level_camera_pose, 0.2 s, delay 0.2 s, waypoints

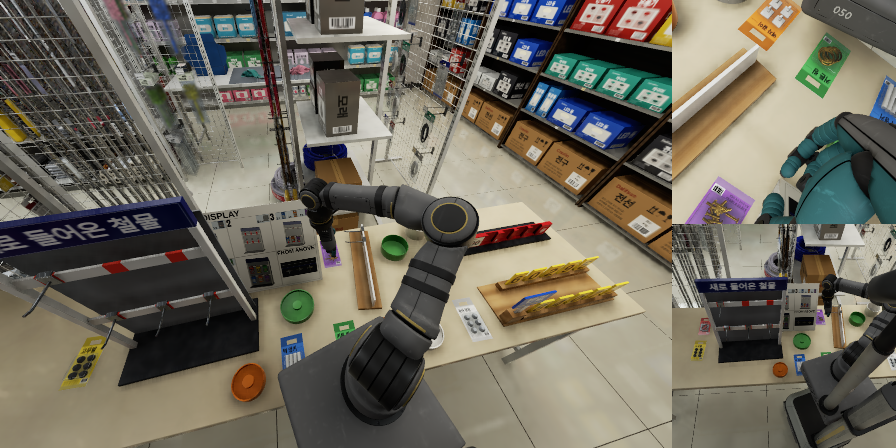R -11 588 468, 10 84 54, 10 53 -84, 9, tips 15 24 90, 15 54 92, 6 36 62. Base. Camera 764, 0 73 68, 100 0 0
R497647367510584554510553416009t500500500i500500500m500500500 B500500500

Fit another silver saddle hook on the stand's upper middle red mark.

R514660386526582551507551414009m500501499
